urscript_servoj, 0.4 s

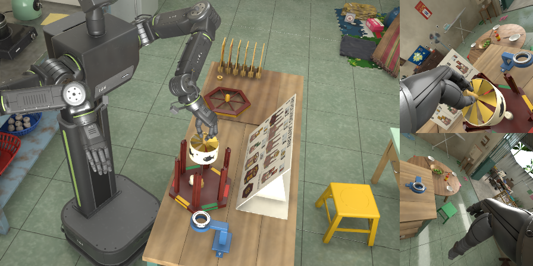R joints 166 77 -146 129 -101 81 -114, 432 -341 1199, 0 0 -100, 94 -34 0, 81, tips 13 -10 103, 18 89 104, 3 90 105, -11 90 102, -24 88 86. L joints 121 12 -120 98 79 -69 102, 553 11 1116, 0 0 -100, -97 -26 0, 9, tips 13 -26 105, 20 -46 105, 5 -49 105, -9 -35 48, -19 -35 44. Torso joints 793. Base. Camera 1157 -877 2102, -43 61 -67, 79 62 6
servoj([2.9056, 1.3429, -2.5496, 2.2492, -1.7608, 1.4191, -1.9899]) # right
rq_move(0) # right
set_thumb([0.013, -0.010, 0.103]) # right
set_index([0.018, 0.089, 0.104]) # right
set_middle([0.003, 0.090, 0.105]) # right
set_ring([-0.011, 0.090, 0.102]) # right
set_little([-0.024, 0.088, 0.086]) # right
servoj([2.1052, 0.2107, -2.0917, 1.7025, 1.3794, -1.2087, 1.7771]) # left
rq_move(227) # left
set_thumb([0.013, -0.026, 0.105]) # left
set_index([0.020, -0.046, 0.105]) # left
set_middle([0.005, -0.049, 0.105]) # left
set_ring([-0.009, -0.035, 0.048]) # left
set_little([-0.019, -0.035, 0.044]) # left
set_torso([0.793])
set_base([0.000, 0.000, 0.0000])

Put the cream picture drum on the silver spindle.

servoj([2.9065, 1.3411, -2.5482, 2.2480, -1.7580, 1.4199, -1.9905]) # right
servoj([2.0092, 0.1594, -2.1724, 1.6963, 1.2585, -1.1516, 1.8930]) # left
rq_move(255) # left
set_thumb([0.012, -0.034, 0.102]) # left
set_index([0.019, -0.045, 0.105]) # left
set_middle([0.005, -0.043, 0.103]) # left
set_ring([-0.009, -0.036, 0.048]) # left
set_little([-0.018, -0.035, 0.043]) # left
set_base([0.000, 0.000, -0.0003])
